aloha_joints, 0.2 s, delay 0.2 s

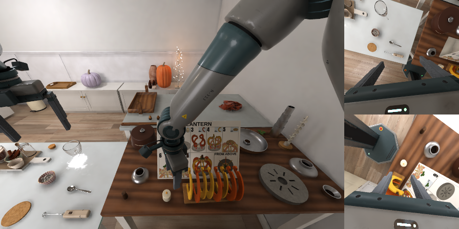R joints 139 -6 -133 125 -52 32 -27, 394 26 176, 0 -1 -100, 90 43 -1, 66. L joints 136 78 -108 117 111 -110 70, 419 475 351, 0 0 -100, 48 -88 0, 128. Torso joints 742. Base. Camera 142 11 635, 82 6 -56, 8 -100 0
[2.377, 1.361, -1.883, 2.036, 1.936, -1.922, 1.214, 1.00, 2.429, -0.113, -2.329, 2.185, -0.912, 0.560, -0.464, 0.52, 0.742, 0.000, 0.000, 0.000]

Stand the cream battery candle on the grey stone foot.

[2.376, 1.364, -1.884, 2.042, 1.933, -1.920, 1.216, 1.00, 2.247, -0.258, -2.393, 2.132, -1.234, 0.458, -0.086, 0.52, 0.742, 0.000, 0.000, 0.000]
